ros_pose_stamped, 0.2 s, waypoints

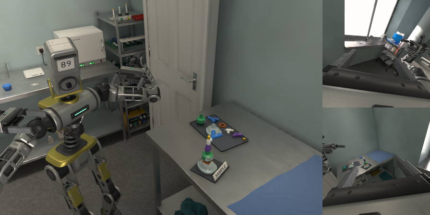R 257 -303 466, 85 52 -8, 52 -85 7, 110. L 357 91 476, 38 -92 -14, -92 -39 9, 110. Base. Camera 1095 -710 981, -49 71 -51, 83 55 -3
right_pose: {position: {x: 0.2568, y: -0.3034, z: 0.4657}, orientation: {x: -0.700, y: -0.223, z: -0.659, w: 0.160}}
right_gripper: {position: 0.1100}
left_pose: {position: {x: 0.3573, y: 0.0909, z: 0.4762}, orientation: {x: 0.646, y: -0.390, z: 0.527, w: 0.391}}
left_gripper: {position: 0.1100}
base: {forward: 0.0000, left: 0.0000, turn_left: 0.000}

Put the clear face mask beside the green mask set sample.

right_pose: {position: {x: 0.2576, y: -0.3029, z: 0.4658}, orientation: {x: -0.700, y: -0.223, z: -0.659, w: 0.161}}
left_pose: {position: {x: 0.3575, y: 0.0912, z: 0.4762}, orientation: {x: 0.646, y: -0.390, z: 0.527, w: 0.391}}
base: {forward: 0.0441, left: 0.0008, turn_left: 0.051}
